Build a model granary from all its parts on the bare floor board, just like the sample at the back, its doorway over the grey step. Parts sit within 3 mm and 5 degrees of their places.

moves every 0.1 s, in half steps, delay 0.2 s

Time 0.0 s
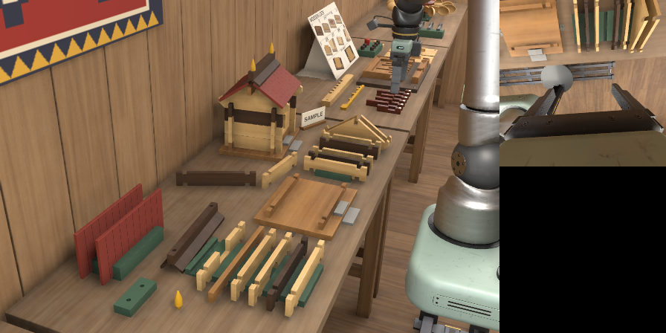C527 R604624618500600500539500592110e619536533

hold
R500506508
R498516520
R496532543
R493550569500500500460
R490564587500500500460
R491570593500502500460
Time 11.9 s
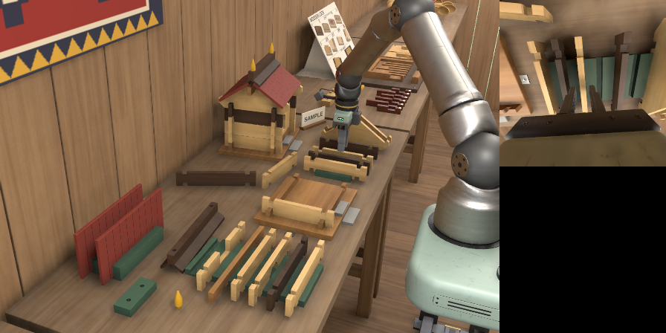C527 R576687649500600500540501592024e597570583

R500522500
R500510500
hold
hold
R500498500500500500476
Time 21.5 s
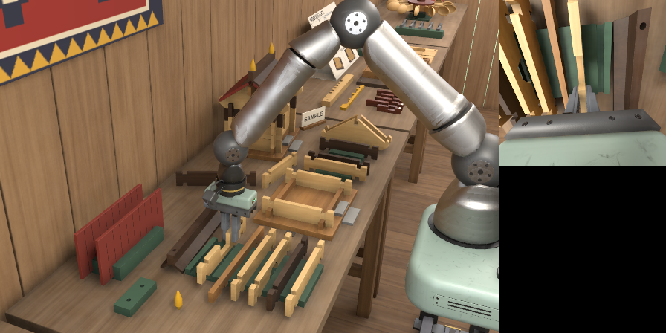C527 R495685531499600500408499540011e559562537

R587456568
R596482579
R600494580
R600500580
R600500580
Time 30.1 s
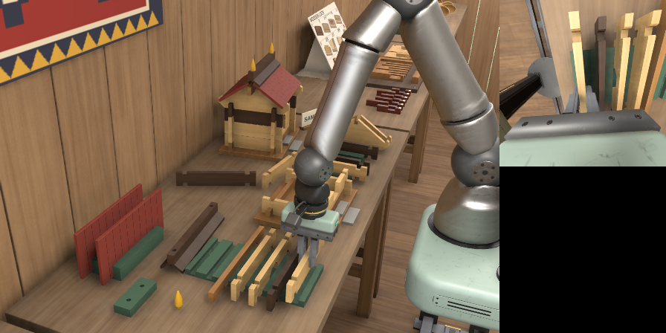C527 R536682501500600501408500540012e575547520

R489456605
R490484618
R491500622
R491502622
R491504622
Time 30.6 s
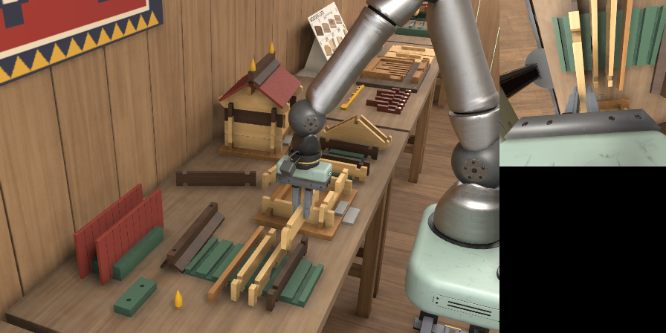C527 R533669530500600500408500540012e591541531

R488504623
R491504622
R491504622
R491506622
R491508620
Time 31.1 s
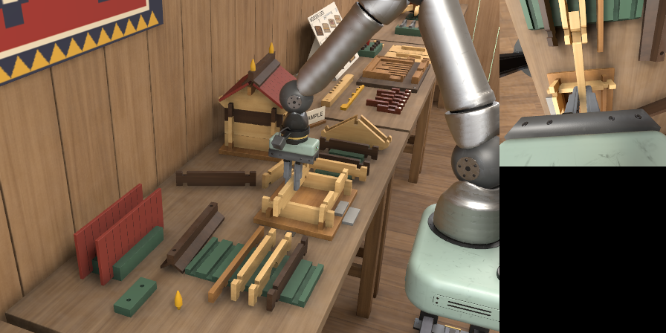C527 R531670561500600500408500540012e590544543

R491516606
R493522585
R495524555
R497522526
R498516508
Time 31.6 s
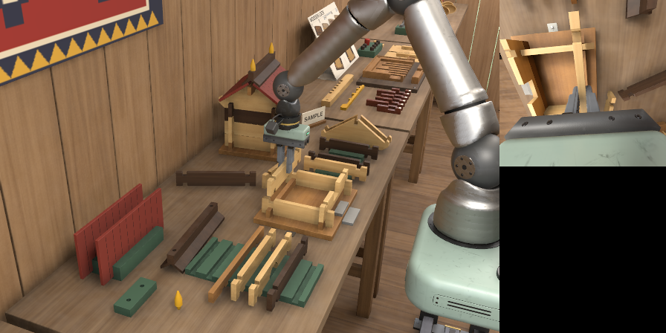C527 R528675590500600500408500540012e588554561

R500510500
hold
R500500500
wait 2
R500510500
R502520501
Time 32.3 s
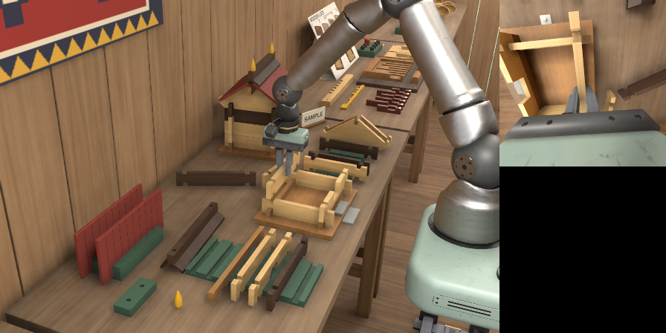C527 R528677591500600500408500540012e586556562

R502522501
R501518498
R498518499
R500518500
R500516500
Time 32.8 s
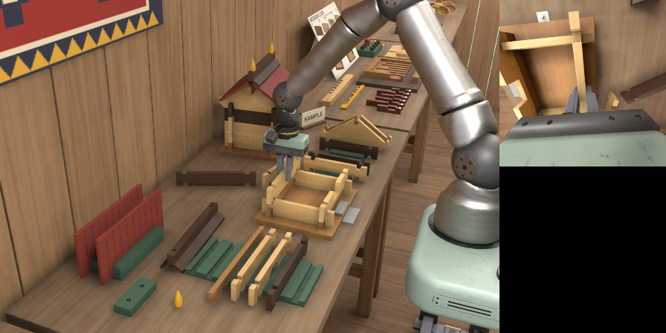C527 R528682591500600500408500540012e584558564

R500514500
R500510500
hold
hold
R500500500
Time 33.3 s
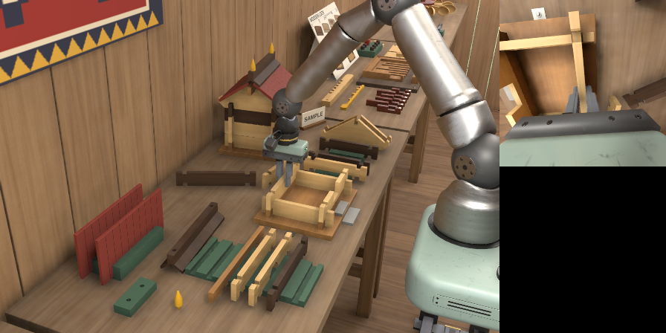C527 R528686591500600500408500540012e583560565

hold
hold
hold
R500500500500500500513
hold
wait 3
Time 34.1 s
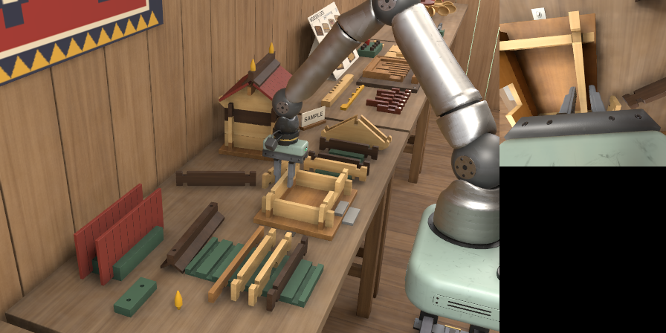C527 R528686591500600500408500540025e583560565

hold
R500484500
R501466504
R499444525500502500500
R499434549498506499500
R501450584498510499500
R500478610500512500500
R499502620500514500500
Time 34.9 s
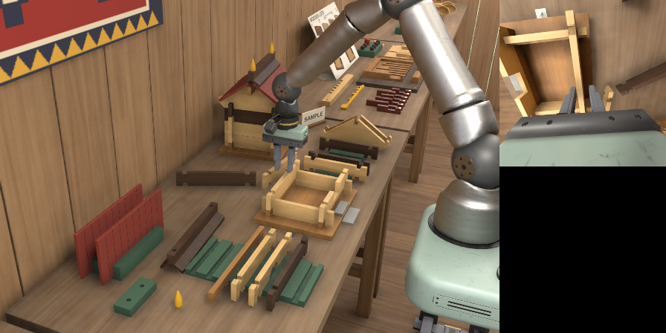C527 R528673599500600500410500543025e588557565

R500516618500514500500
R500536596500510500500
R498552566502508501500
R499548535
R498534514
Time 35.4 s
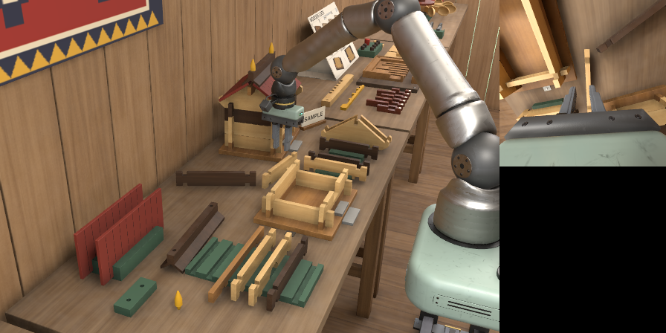C527 R528675626500600499415501552025e587569577

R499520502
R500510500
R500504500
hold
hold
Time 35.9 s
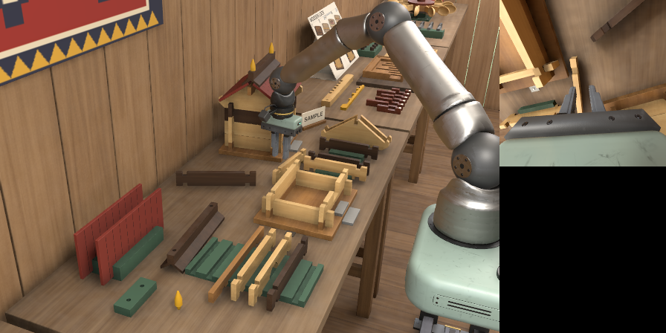C527 R528684631500600500416500554025e584575581

hold
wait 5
R500482500
R502460501
R510426507
R520410516
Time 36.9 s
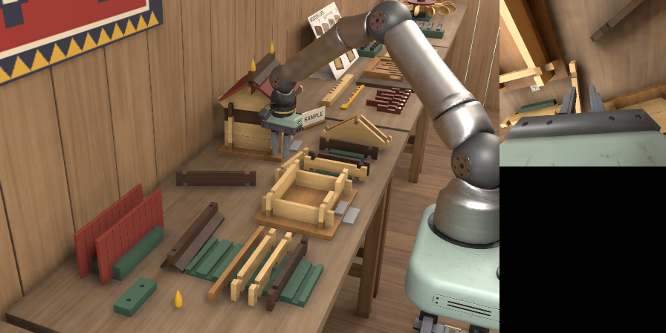C527 R528681631500600500416500554025e585574581

R539444530
R552500537
R537552529
R514580510
R502570501
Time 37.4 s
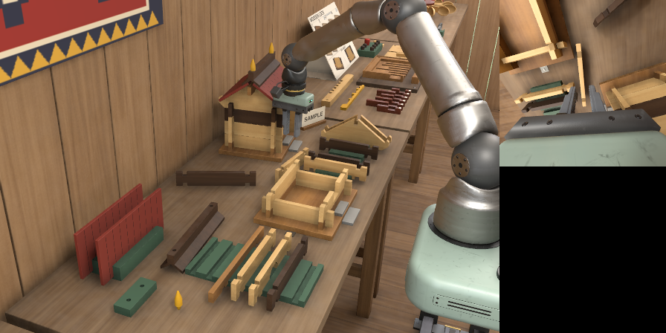C527 R538672638500600500416500554025e592570581

R500544500
R500522500
R500512500
hold
hold
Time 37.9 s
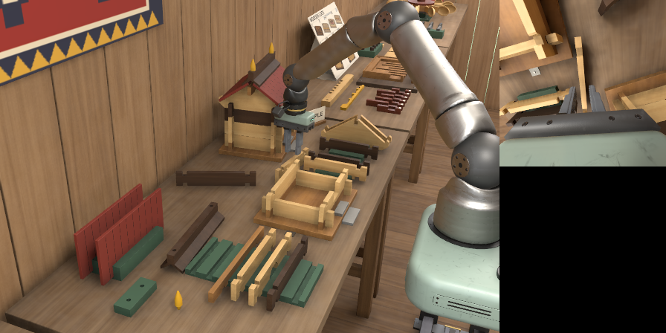C527 R538684638500600500416500554025e590575584

hold
R500512500
R500528500
R500540500
R500544500
R500536500
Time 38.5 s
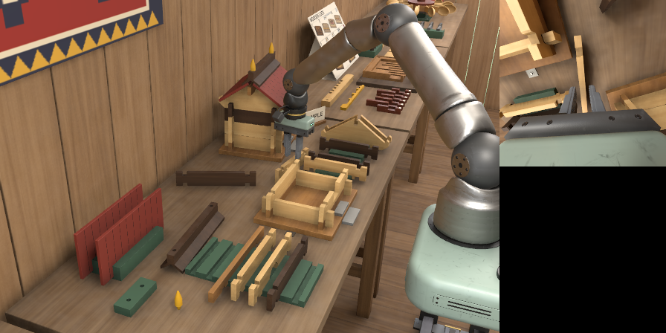C527 R538689638500600500416500554025e589578586

R500522500
R500510500
hold
hold
R500500500500500500476
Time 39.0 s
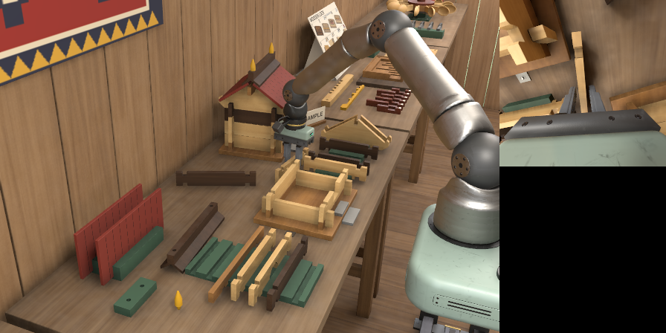C527 R538695639500600500416500554025e588581587

hold
hold
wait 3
R500484500
R500462500
R500432500
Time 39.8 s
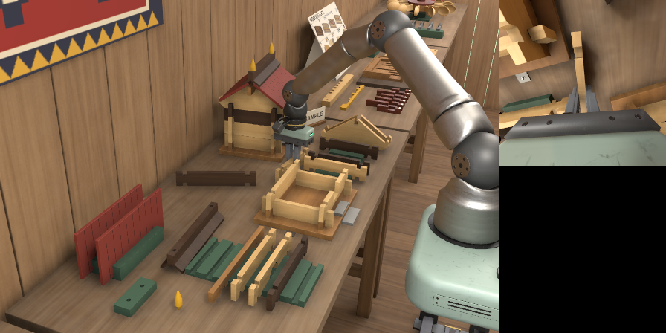C527 R538695638500600500416500554011e588580587

R501408498
R500392492500504500500
R500390479500512500500
R498412448498528499500
R495440413498546499500
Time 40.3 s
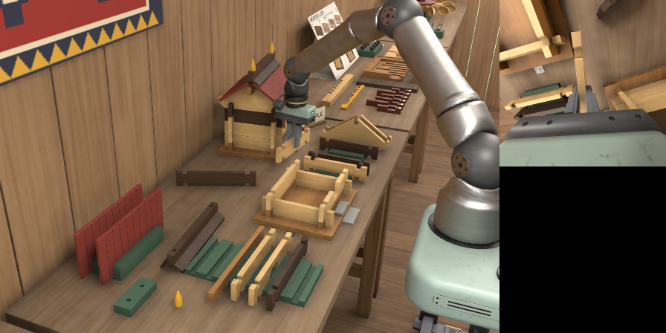C527 R538675638500600501416499555011e592570581

R494474395498556499500
R496500389500560500500
R496514387500560500500
R495516384498562499500
R496516387498562499500
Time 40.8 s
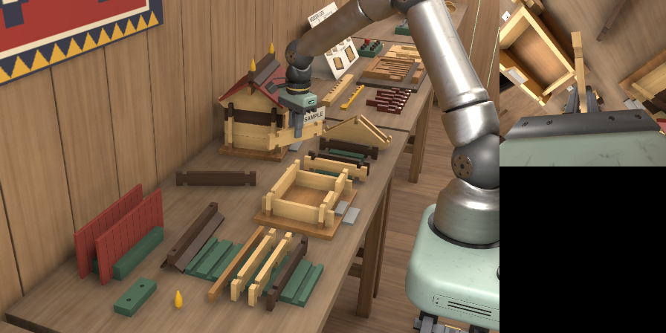C527 R537662615500600501447499585011e593553563

R496516387498562499500
R495516386498560499500
R496518389500560500500
R497518401500554500500
R498516418498544499500
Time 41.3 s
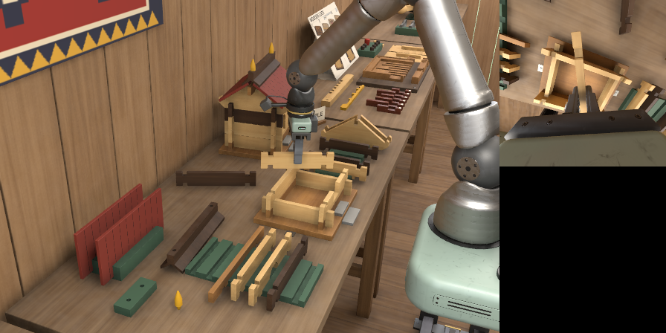C527 R536667580500600500509500600011e590544542

R499516446498530499500
R499514466500518500500
R500510485500508500500
R499506496
R500504500
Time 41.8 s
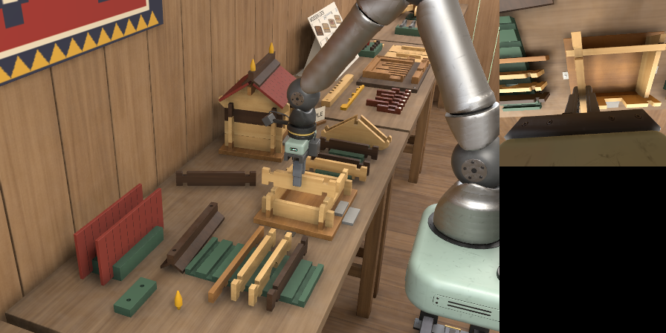C527 R535671564500600500539500592011e588543536

hold
hold
hold
R500510500
R500520500498500499500
R500520500
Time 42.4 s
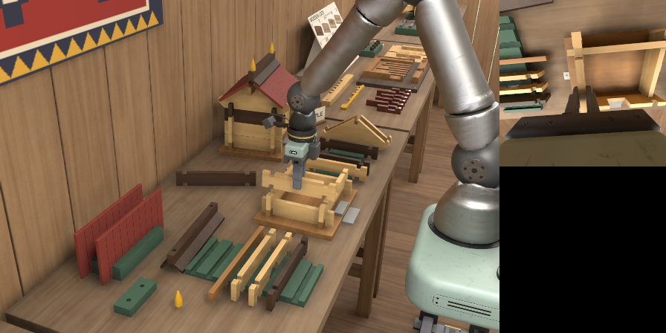C527 R535672563500600500540500592011e586544537

R500516500
R500516500
R500518500
R500516500
R500514500
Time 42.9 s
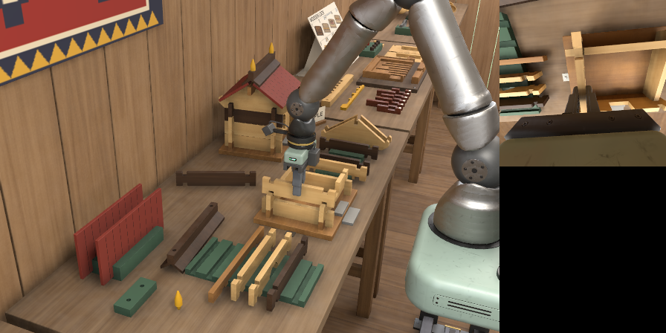C527 R535677563500600499540501592011e584546539

R500510500
hold
hold
hold
hold
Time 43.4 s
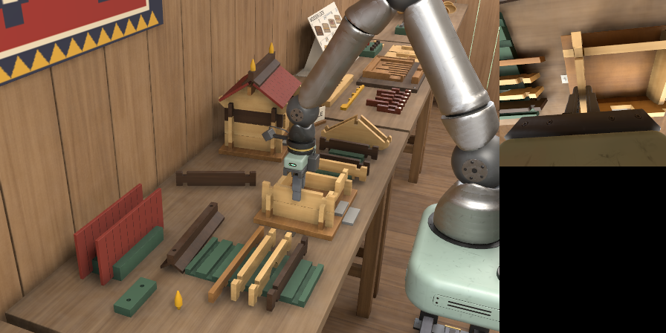C527 R536680563500600499540501592011e582547540

R500500500500500500513
hold
hold
hold
hold
hold
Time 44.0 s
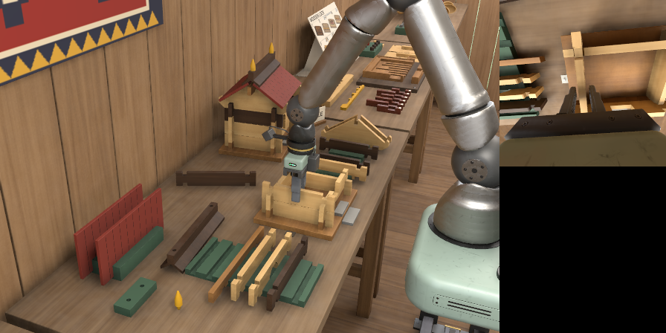C527 R536680563500600499540501592024e582547540

R500486500
R499466502
R504438507
R511422520
R527436553
R541468584
R549500601
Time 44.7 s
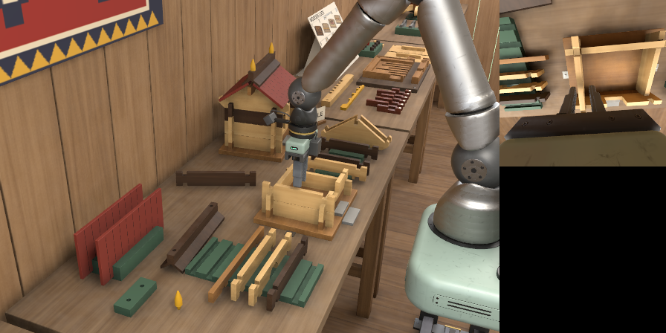C527 R537668565500600500540501592024e590542536

R552520602
R550530601
R550532601
R550532601
R550532601
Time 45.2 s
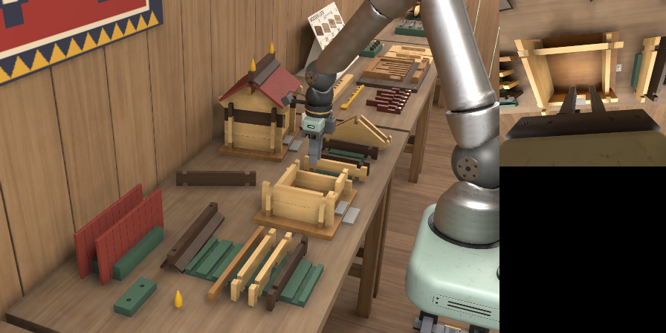C527 R551668594500600499540501592024e593546550

R549530599
R548530596
R542530587
R534528570
R524524546
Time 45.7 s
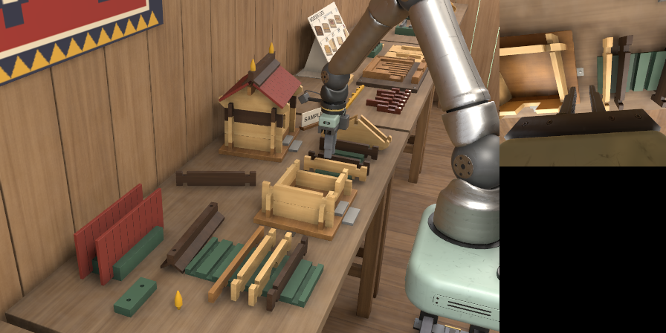C527 R564677622500600499540501592024e595556567

R513518527
R503512511
R501508502
hold
hold
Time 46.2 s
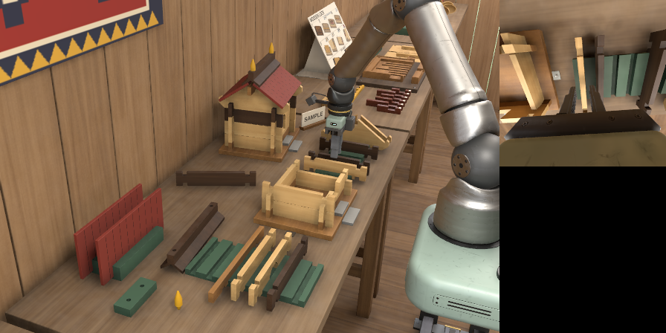C527 R569682631500600499540501592024e596560573

hold
R501514498
R501528498
R501540498
R500546500
R500536500502500501500
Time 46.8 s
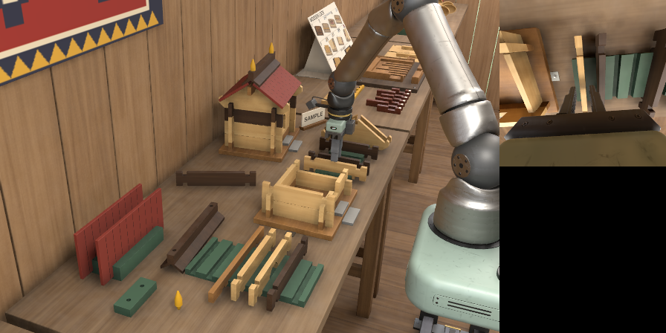C527 R569687630500600499540501592024e595562575

R500522500
R500510500
hold
hold
R500498500500500500476
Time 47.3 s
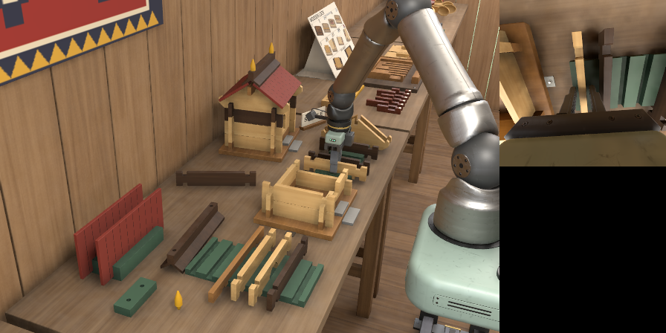C527 R569694630500600500540500592024e593565578

hold
hold
hold
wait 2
R500482500
R499460498
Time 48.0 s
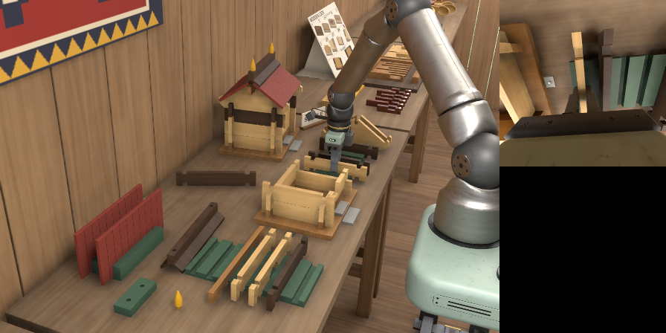C527 R569694630500600500540500592011e593565578

R492428485
R481408470
R465416440
R449438417
R444464410
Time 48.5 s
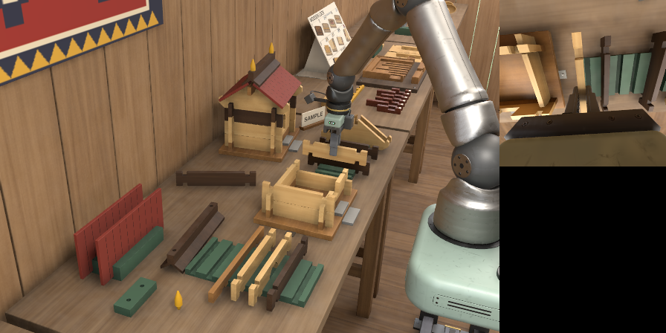C527 R565675623499600500540500592011e596554565

R452482420
R466500445
R480510467
R492510485
R497506497
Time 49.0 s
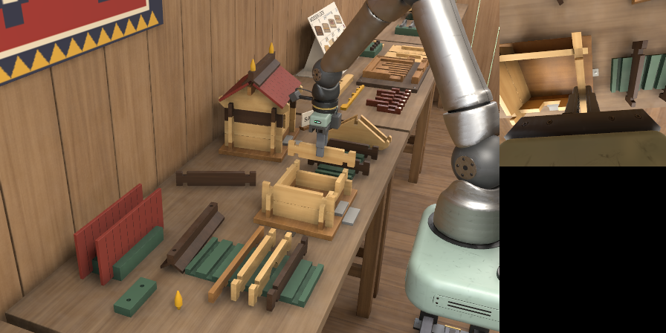C527 R554671605500600500540500592011e593548554

R499504502
hold
hold
hold
R500510500
R502518499
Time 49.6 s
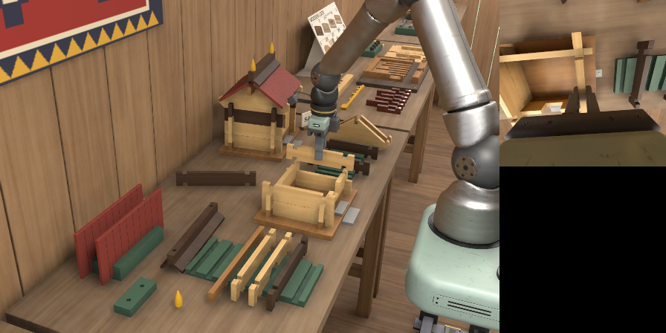C527 R553672605500600500540500592011e592549554

R502520501
R500518500
R500518500
R500516500
R500516500
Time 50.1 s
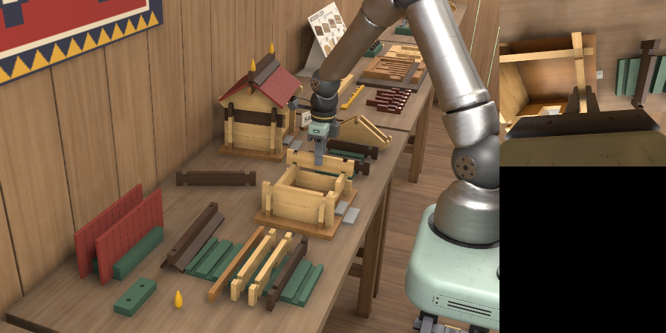C527 R553677605500600500540500592011e590551557

R500516500
R500510500
hold
hold
R500500500500500500513
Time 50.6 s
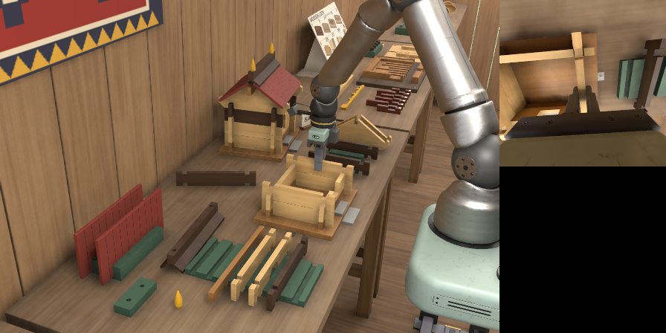C527 R553680605500600500540500592011e589552558

hold
hold
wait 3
R500486500
R499466498
R495438488500496500500
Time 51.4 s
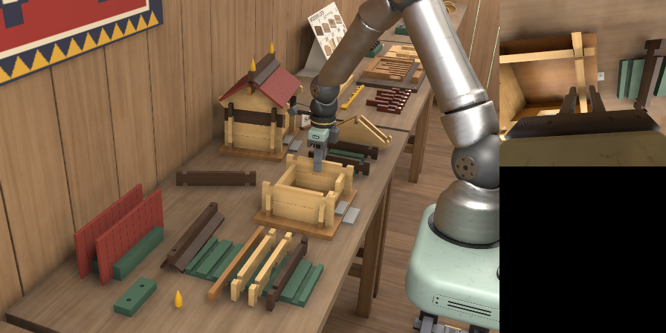C527 R553679605500600500540500592024e590552558

R489420472498488499500
R477436440500472500500
R465466409500456500500
R459494393500450500500
R458508391500448500500
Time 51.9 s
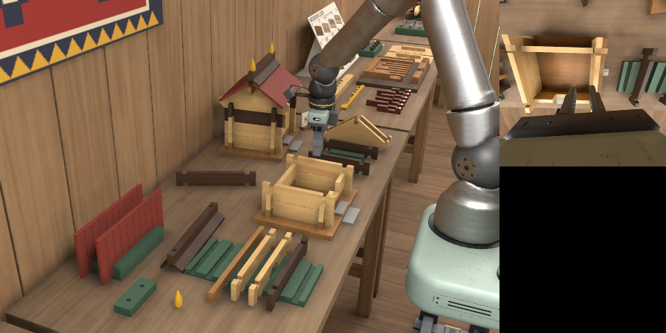C527 R550664595499600500525500597024e595545548

R458514391500448500500
R458516391498450499500
R458516391500448500500
R459516389500448500500
R458516391500450500500
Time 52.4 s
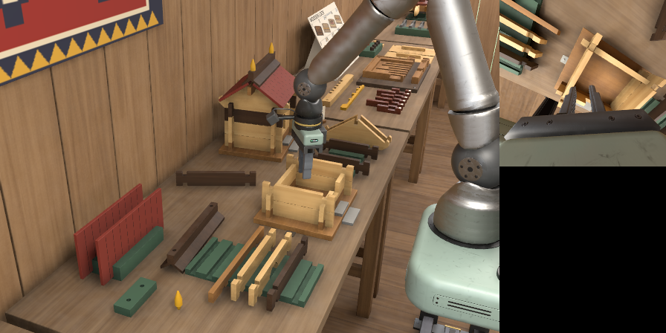C527 R537667561500600500470500596024e593541536

R457516393498450499500
R456516390498448499500
R458516391500448500500
R458520391499450502500
R459524395499452502500e451522488
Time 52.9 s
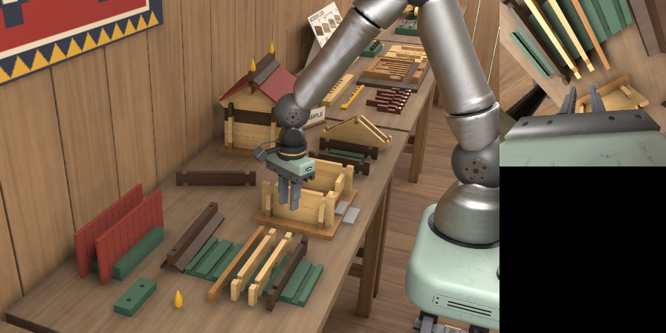C527 R525671531500600500428500570024e584544530

R465530411500458500500
R474538430500466500500
R485536458500480500500
R495528482498492499500
R497516495
